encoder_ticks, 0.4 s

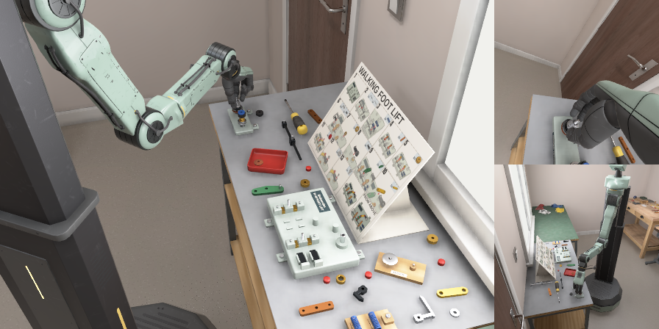R joints 12 16 85 9 -63 -14, 687 -77 66, 3 0 -100, 100 1 3, 24, tips 20 35 149, 31 78 150, 8 79 149, -13 49 79. Torso joints 735. Base. Camera -578 -664 965, 70 31 -65, 37 -93 -5
2179,2226,3013,2145,1332,1893,24,20,35,149,31,78,150,8,79,149,-13,49,79,735,0,0,2048

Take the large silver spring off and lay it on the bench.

2179,2225,3005,2146,1343,1892,19,20,38,149,30,76,150,8,77,149,-13,49,78,735,0,0,2048
